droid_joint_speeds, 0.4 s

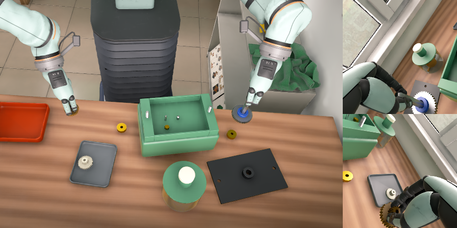R joints 95 78 -92 125 -139 59 -129, 493 -194 119, 0 1 -100, 96 29 0, 8, tips 13 28 104, 18 48 106, 4 48 106. L joints 60 47 -11 98 98 -119 53, 578 238 227, 0 1 -100, -92 40 1, 0, tips 13 -30 105, 13 -49 105, 5 -37 53. Torso joints 219. Base. Camera 957 -41 791, -53 13 -84, 12 99 8

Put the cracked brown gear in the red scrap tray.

[-0.32, 0.53, -0.06, 0.04, -0.03, -0.38, -0.03, 1.00, 0.000, 0.000, 0.000, 0.000, 0.000, 0.000, 0.000, 0.000, 0.000, 0.00, 0.00, 0.00, 0.00, 0.00, 0.00, 0.00, 1.00, 0.000, 0.000, 0.000, 0.000, 0.000, 0.000, 0.000, 0.000, 0.000, 0.000, 0.000, 0.000, 0.000]
